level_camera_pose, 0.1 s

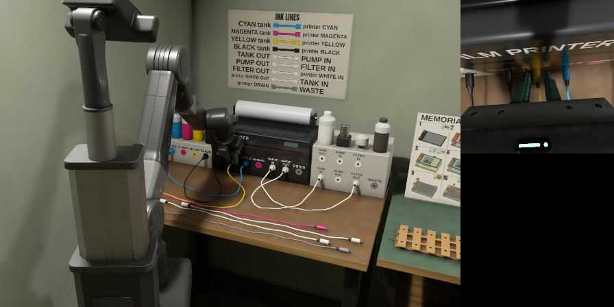R 8 676 1623, 20 87 45, 92 0 -40, 22. Camera 737, 0 37 93, 100 0 0
R502669656520587545592500460022

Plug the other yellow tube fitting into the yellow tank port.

R502668655
